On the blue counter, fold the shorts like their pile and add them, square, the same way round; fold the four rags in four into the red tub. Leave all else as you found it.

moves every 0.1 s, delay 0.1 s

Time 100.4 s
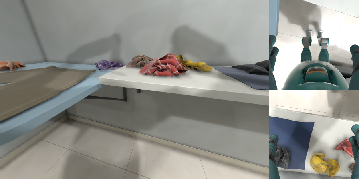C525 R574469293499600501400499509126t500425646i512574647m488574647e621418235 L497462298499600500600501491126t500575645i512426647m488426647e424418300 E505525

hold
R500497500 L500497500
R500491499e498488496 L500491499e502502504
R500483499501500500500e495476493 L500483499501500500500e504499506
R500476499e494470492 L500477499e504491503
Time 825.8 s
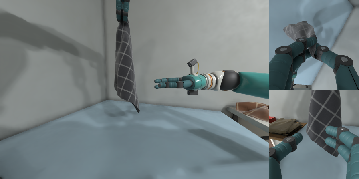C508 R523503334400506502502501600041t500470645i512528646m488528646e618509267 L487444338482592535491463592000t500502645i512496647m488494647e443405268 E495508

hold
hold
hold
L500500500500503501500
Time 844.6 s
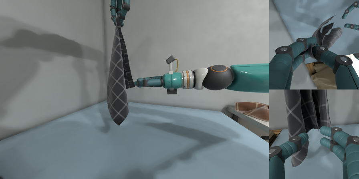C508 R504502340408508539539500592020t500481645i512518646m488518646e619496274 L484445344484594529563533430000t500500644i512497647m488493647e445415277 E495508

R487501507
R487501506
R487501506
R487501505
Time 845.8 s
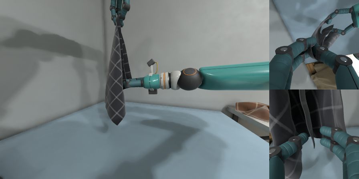C508 R489503346408508539539500592020t500481645i512518646m488518646e607492286 L484445344484594529563533430000t500500644i512497647m488493647e445415277 E495508

hold
hold
hold
hold
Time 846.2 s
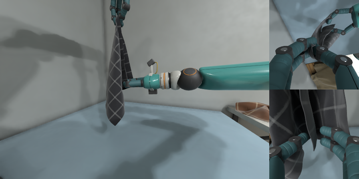C508 R489503346408508539539500592020t500481645i512518646m488518646e607492286 L484445344484594529563533430000t500500644i512497647m488493647e445415277 E495508

hold
hold
hold
hold
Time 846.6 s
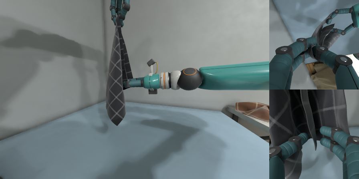C508 R489503346408508539539500592020t500481645i512518646m488518646e607492286 L484445344484594529563533430000t500500644i512497647m488493647e445415277 E495508

hold
hold
hold
hold
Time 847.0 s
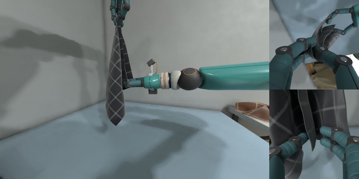C508 R489503346408508539539500592020t500481645i512518646m488518646e607492286 L484445344484594529563533430000t500500644i512497647m488493647e445415277 E495508

hold
hold
hold
hold
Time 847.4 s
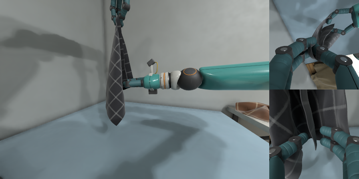C508 R489503346408508539539500592020t500481645i512518646m488518646e607492286 L484445344484594529563533430000t500500644i512496647m488493647e445415277 E495508

hold
hold
hold
hold
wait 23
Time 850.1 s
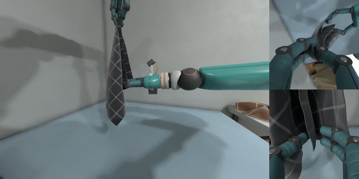C508 R489503346408508539539500592020t500481645i512518646m488518646e607492286 L484445344484594529563533430000t500500644i512497647m488493647e445415277 E495508

hold
Rt500504500i500496500m500496500
hold
Ri500496500
Rt500504500i500496500m500496500
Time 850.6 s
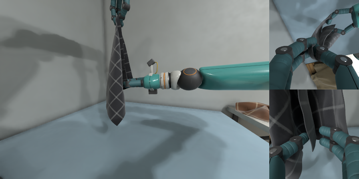C508 R489503346408508539539500592015t500484645i512516646m488516646e607492286 L484445344484594529563533430000t500500644i512497647m488493647e445415277 E495508

Ri500496500m500496500
Rt500504500i500496500m500496500
Rt500504500i500495500m500496500
Ri500495500m500496500
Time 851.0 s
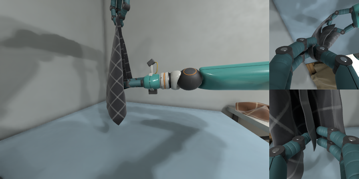C508 R489503346408508539539500592007t500488645i512512646m488512646e607492286 L484445344484594529563533430000t500500644i512497647m488493647e445415277 E495508

Rt500504500i500495500m500496500
Rt500504500i500495500m500496500
Ri500495500m500496500
Rt500504500i500495500m500496500
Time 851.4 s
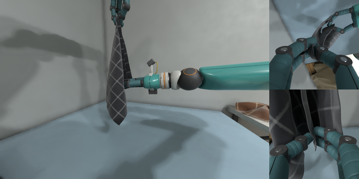C508 R489503346408508539539500592000t500492645i512506647m488507646e607492286 L484445344484594529563533430000t500500644i512497647m488493647e445415277 E495508

Rt500505500i500494499m500495500
Rm500495500
Rt500503499i500496498m500498499
Rt500515492i500486493m500488494
Rt500525485i500478488m500480489
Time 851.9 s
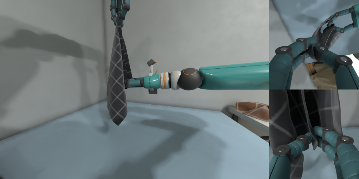C508 R489503346408508539539500592000t500493647i512505648m488505648e607492286 L484445344484594529563533430000t500500644i512496647m488493647e445415277 E495508

Rt500530480i500473485m500476486
hold
Rt500527482i500476486
Rm500479488
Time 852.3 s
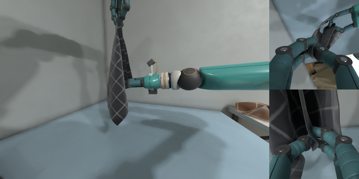C508 R489503346408508539539500592000t500496645i512502647m488502646e607492286 L484445344484594529563533430000t500500644i512497647m488493647e445415277 E495508

hold
hold
hold
hold
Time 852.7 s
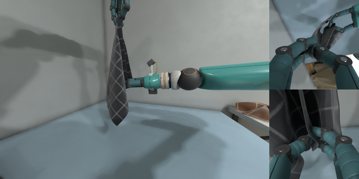C508 R489503346408508539539500592000t500496645i512502647m488502646e607492286 L484445344484594529563533430000t500500644i512497647m488493647e445415277 E495508

hold
hold
hold
hold
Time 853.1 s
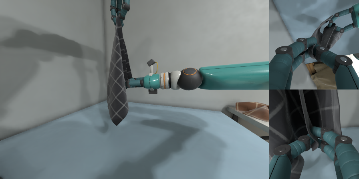C508 R489503346408508539539500592000t500496645i512502647m488502646e607492286 L484445344484594529563533430000t500500644i512497647m488493647e445415277 E495508

hold
hold
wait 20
R504499500500499498500 L499501500501497499500
R508498499499498496500 L499503500501493497500
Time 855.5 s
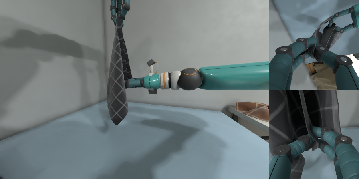C508 R489503346408508539539500592000t500496645i512502647m488502646e607492286 L484445344484594529564533430000t500500644i512497647m488493647e445415277 E495508

R511496499498498494500 L498504500501489496500
R514496499498497493500 L498505500502486495500
R515496498498496492500 L498505501502485495500
R516496498497496492500 L498506501502485495500
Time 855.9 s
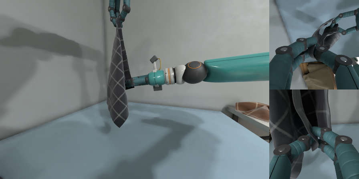C508 R494502346408517535536499593000t500497645i512502647m488502646e611486285 L484446344485594529575530442000t500500644i512497647m488493647e443415277 E495508

R516495499497497492500 L498505501502485495500
R516495499497497492500 L498505501502485494500
R515495499498496492500 L498506500502485494500
R515495499498496492500 L498506500501484495500
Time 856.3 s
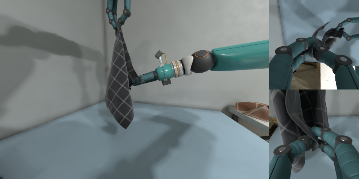C508 R501500345409529529530499595000t500497644i512502647m488502646e614479284 L483448344486595529589525462000t500500644i512496648m488494647e441415277 E495508

R515496499497497492500e505483497 L498505501501484495500
R515496499497497492500e503483498 L498505500502485495500e496497498
R515495499498496492500 L498506500502485494500
R514494499499496492500 L498505500502485494500
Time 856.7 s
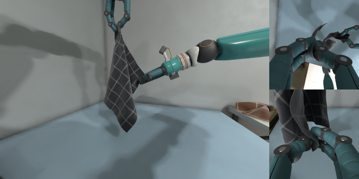C508 R508498344412541523525499597000t500497644i512502647m488502646e616472282 L482451344486595528597518485000t500499644i512495648m488495647e439415277 E495508

R513494501500497490500 L498508501501485495500i500525485
R511493502502497490500 L498507501501485495500
R510493502503496490500 L498507500501484495500
R510492502503496490500 L498507500501484495500
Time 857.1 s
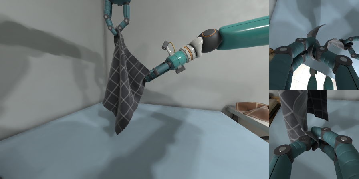C508 R514496344417553519520496598000t500497644i512502647m488502646e617467282 L481454344488595527599510509000t500499644i512495648m488495647e437416277 E495508

R510491502503496490500 L499507500501485495500
R510492503503496490500t500525483 L498507500501485495500
R509492503503496490500 L498507500501485495500
R509492502503496489500 L499507501501484494500
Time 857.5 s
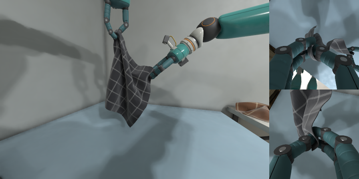C508 R518493345425564517512489599000t500498644i512502647m488502646e615462283 L480457344489596526595502532000t500499644i512495648m488495647e435416277 E495508

R510493502503496489500 L499507501501484494500
R510493502502496490500 L498507500501485495500
R509492502502496490500 L498508500501485495500
R509492502503496490500 L498508500501485495500
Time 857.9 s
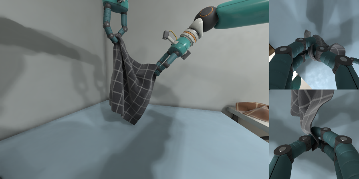C508 R523490346435574515504483599000t500498644i512502647m488502646e613458284 L480461345491596526584494554000t500499644i512495648m488495647e433417278 E495508

R509492502503496490500 L498507500500485495500e497499498
R510492502503497490500 L499507500501484494500e497498498
R510492502503497490500 L499506500501484495500
R509492502503498489500e493488503 L498506500501485495500
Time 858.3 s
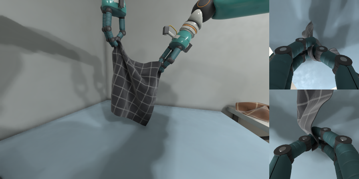C508 R527486347446583516496479598000t500498644i512502647m488502646e610454286 L479464345492596525568486572000t500499644i512495648m488495647e431417277 E495508

R507491502502500489500e491484503 L498506500501485495500
R506491502502502489500e491486503 L497506500500484495500
R505490502502502490500 L499505500501485494500
R505492502501503489500 L499508500501485495500
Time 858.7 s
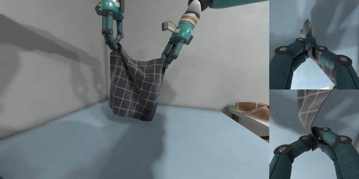C508 R531482348460590519492476597000t500498644i512502647m488502646e607448287 L478466345494597525548481586000t500499644i512495648m488495647e430416277 E495508

R505490502502503489500 L498506500500485495500
R505491502502503489500t500524484 L498506500500484494500
R506491502502503489500 L498507500501484495500
R506491502502503489500 L498506500501485495500
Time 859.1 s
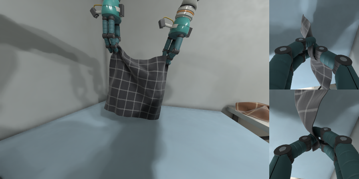C508 R534479349476594522492475597000t500499643i512502647m488502646e603443289 L478470344496597525525477594000t500499643i512495648m488495647e428417277 E495508

R505491502502502490500 L499506499501485495500
R505491502502502490500m500478487 L499506500501485495500
R504493501501502492500 L498504500500488496500
R503495501501502494500 L499503500500491497500
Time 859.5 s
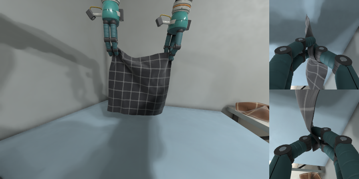C508 R537475349492596525491474596000t500499643i512502647m488502646e598439290 L477473344497597526500474597000t500499643i512495648m488495647e426417276 E495508

L500502500
R500499500
hold
hold
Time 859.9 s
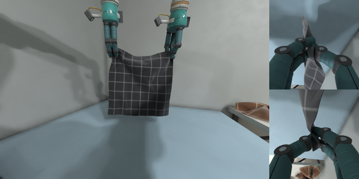C508 R538473350497596526492474596000t500499643i512502647m488502646e596438291 L477473344498597526492474596000t500498643i512495648m488495647e426417276 E495508

Lt500476484
hold
hold
hold
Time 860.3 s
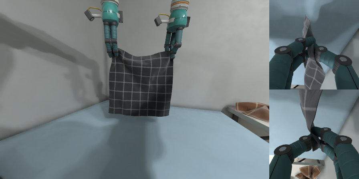C508 R538473350497596526491474596000t500499643i512502647m488502646e596438291 L477473344498597526492474596000t500498643i512494648m488495647e426417276 E495508

hold
hold
hold
hold
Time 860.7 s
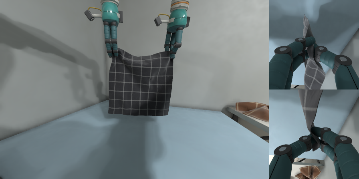C508 R538473350497596526491474596000t500499643i512502647m488502646e596438291 L477473344498597526492474596000t500498643i512494648m488495647e426417276 E495508

hold
hold
hold
R500501501 L500501500
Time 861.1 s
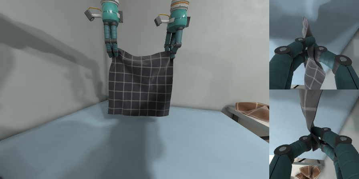C508 R538473350497596526491474596000t500499643i512502647m488502646e596438291 L477473344498597526492474596000t500498643i512494648m488495647e426417276 E495508

R501504503500500499500 L499505502t500477484
R502508507 L498510505
R502513511499500500500 L497515508
R502517513 L496519510500499499500
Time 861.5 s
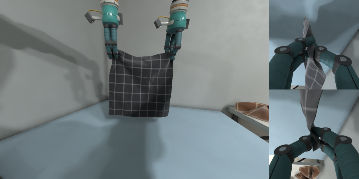C508 R538475351498596526491474596000t500499643i512502647m488502646e596439291 L477476345498597526492474596000t500498643i512494648m488495647e426418277 E495508

R501520510502500500500 L497522510501499499500e500507505
R501521506504500500500 L497523508503500500500
R501519498 L499521503503500501500
R501516491500500500500e507502497 L500520498502500501500
